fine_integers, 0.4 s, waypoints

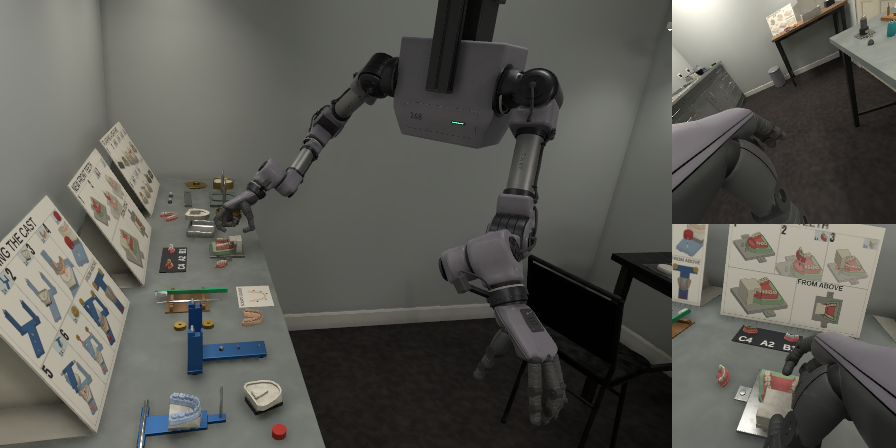R 339 -484 60, 30 33 -89, 70 -71 -2, 30, tips 16 15 109, 24 77 110, 5 43 75, -11 40 66, -27 37 60. L 572 427 121, 16 -2 -99, -34 -94 -4, 96, tips 15 12 123, 26 -105 124, 5 -106 125, -16 -106 122, -40 -102 103. Base. Camera 1264 561 596, -77 -55 -33, -61 79 9
33883,-48425,5990,-26678,-10877,-6162,3017,1560,1511,10870,2366,7712,10997,500,4344,7482,-1130,3998,6566,-2697,3728,5957,57219,42673,12121,-30709,5510,-2569,9600,1503,1196,12309,2592,-10541,12444,500,-10618,12530,-1612,-10634,12168,-3972,-10202,10319,0,0,0

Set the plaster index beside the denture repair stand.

33638,-48109,3590,-26683,-10873,-6158,3003,1544,1520,10896,2389,7774,11014,500,4366,7424,-1118,4000,6646,-2667,3741,6001,57221,42671,12118,-30709,5516,-2566,9600,1500,1195,12310,2592,-10540,12445,500,-10616,12531,-1612,-10634,12168,-3972,-10201,10319,-2,-5,-3
